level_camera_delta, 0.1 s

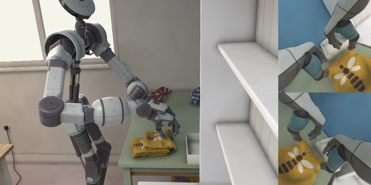R 110 787 1402, 18 98 1, 92 -17 37, 33, tips 22 33 152, 30 86 154, 6 87 154. L 101 783 1527, 23 97 1, -95 23 23, 32, tips 22 -33 152, 30 -84 153, 6 -87 154. Base. Camera 1685, -2 35 94, 100 7 0

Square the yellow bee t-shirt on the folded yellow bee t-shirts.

R478480499500498503496t500505500i500496500m500498500 L479480497500502500498t500501501i500500500m500501500 B500500500
